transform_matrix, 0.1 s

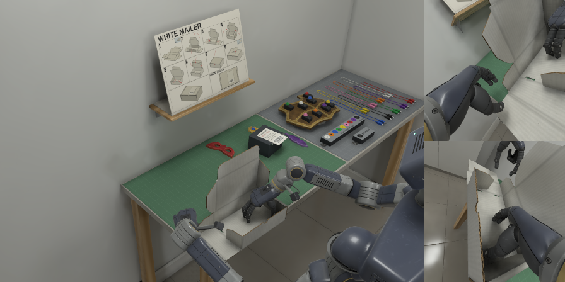R 536 57 778, 1 1 -100, 50 87 1, 77, tips 15 -2 124, 24 90 126, 6 91 125, -10 41 64, -21 39 58. L 602 311 824, 19 -26 -95, -84 45 -29, 52, tips 15 -13 124, 24 -81 125, 6 -80 125, -10 -41 66, -21 -39 60. Base. Camera -263 921 1952, 64 -51 -58, -62 -78 1
right matrix: -0.868 0.496 0.009 0.536 0.496 0.868 0.010 0.057 -0.002 0.013 -1.000 0.778; gripper: 0.077; thumb: 0.015 -0.002 0.124; index: 0.024 0.090 0.126; middle: 0.006 0.091 0.125; ring: -0.010 0.041 0.064; little: -0.021 0.039 0.058
left matrix: -0.504 -0.842 0.192 0.602 -0.854 0.453 -0.257 0.311 0.130 -0.294 -0.947 0.824; gripper: 0.052; thumb: 0.015 -0.013 0.124; index: 0.024 -0.081 0.125; middle: 0.006 -0.080 0.125; ring: -0.010 -0.041 0.066; little: -0.021 -0.039 0.060
base: 0.000 0.000 0.000

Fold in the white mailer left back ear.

right matrix: -0.868 0.496 0.009 0.535 0.496 0.868 0.014 0.055 -0.001 0.016 -1.000 0.761; gripper: 0.076; thumb: 0.015 0.001 0.125; index: 0.024 0.092 0.126; middle: 0.007 0.092 0.125
left matrix: -0.504 -0.843 0.190 0.611 -0.854 0.453 -0.257 0.302 0.131 -0.292 -0.947 0.814; gripper: 0.030; thumb: 0.015 -0.025 0.124; index: 0.024 -0.069 0.125; middle: 0.006 -0.068 0.125; little: -0.021 -0.039 0.059
